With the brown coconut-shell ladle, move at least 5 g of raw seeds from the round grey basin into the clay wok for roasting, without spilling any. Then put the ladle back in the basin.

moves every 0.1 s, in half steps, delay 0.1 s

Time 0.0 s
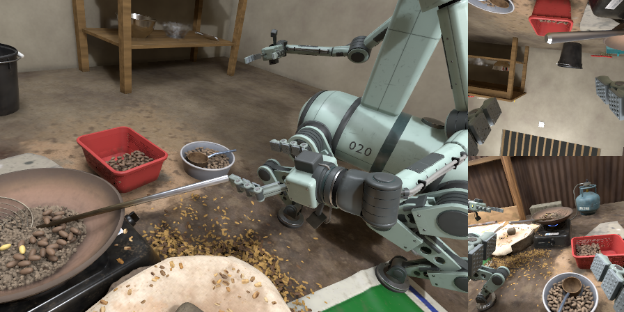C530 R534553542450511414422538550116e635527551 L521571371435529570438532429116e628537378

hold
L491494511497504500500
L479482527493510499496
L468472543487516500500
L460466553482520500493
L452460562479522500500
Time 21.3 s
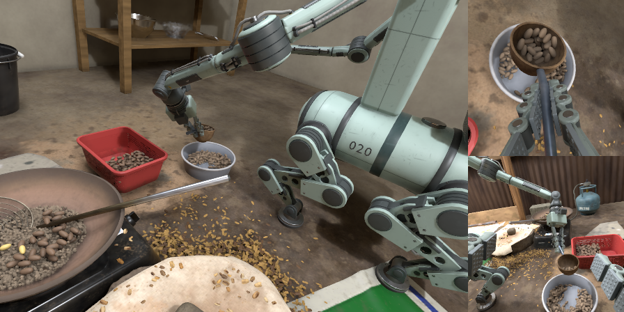C530 R534553542450511414422538550116e635527551 L483607468538575554590457496010e516517390

L434454448507476498500
L438458444505476497500
L439458439504476498500
L443462435506474500500
L447466433504474501500
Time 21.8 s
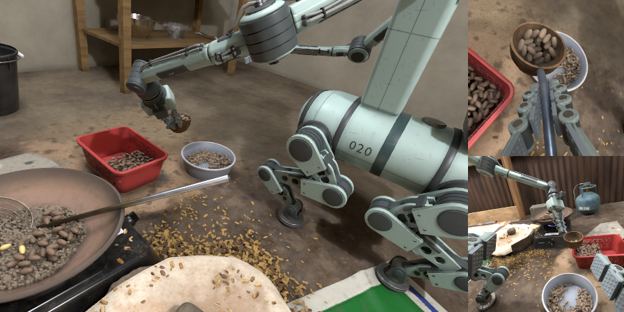C530 R534553542450511414422538550116e635527551 L465595452525571565588456515010e516512377

L451468428502474501500e506472444
L452468427500472503500e507468443
L456472422500472503500e513470442
L462476422499472502500e515470446
L464478419499470502500
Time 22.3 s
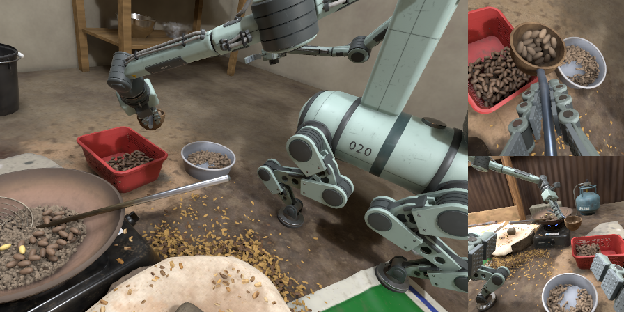C530 R534553542450511414422538550116e635528551 L453588432506572569582457538010e519504361

L464478419497470503500
L467482419495472503500
L468484417493474505500
L471488417495474506500
L476490418495476506500
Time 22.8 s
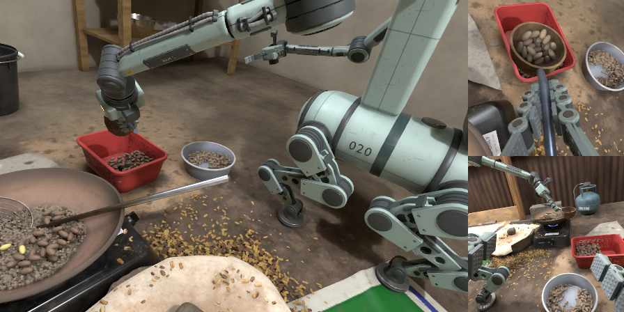C530 R534553542450511414422538550116e635527551 L444583409484575564570463560010e524495349

L478494418492478506500
L480494419489478506500
L487498420488480508500e508458475
L488500419487480509500
L491504418485482508500
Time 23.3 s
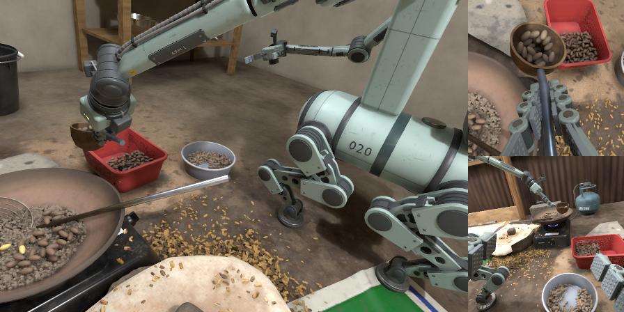C530 R534553542450511414422538550116e635527551 L439582386466579551558475577010e528485341

L493506420481484507500
L493506425474486509500
L494506434469488508500
L496504446468490507500
L497504461468494507500
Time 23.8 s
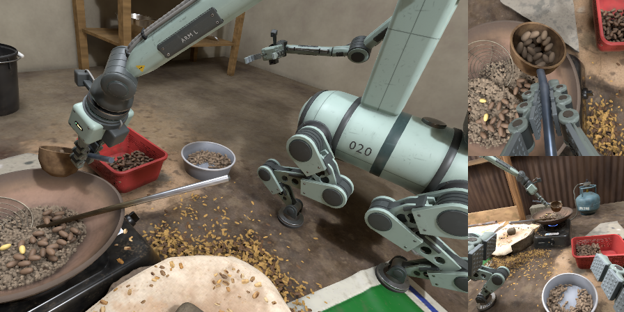C530 R534553542450511414422538550116e635527551 L438584367456586525549499587010e529477339

L499504473469498505500
L500506482470498504500
L499504483470498504500
L500506487468500504500
L501506490465500507500
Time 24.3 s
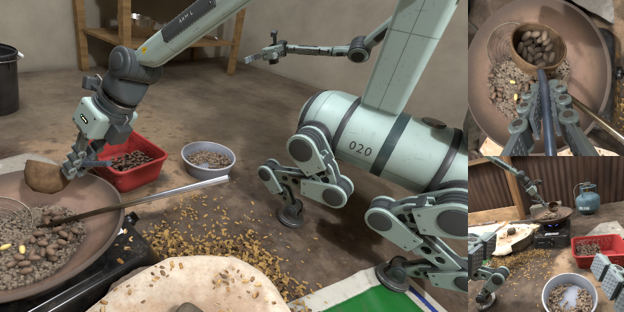C530 R534553542450511414422538550116e635527551 L438586362452588499547527584010e528477340

L500506494464500508500
L498504496464500506500
L500506500462500504500
L500506500464500506500
L502506504464500506500e485536527
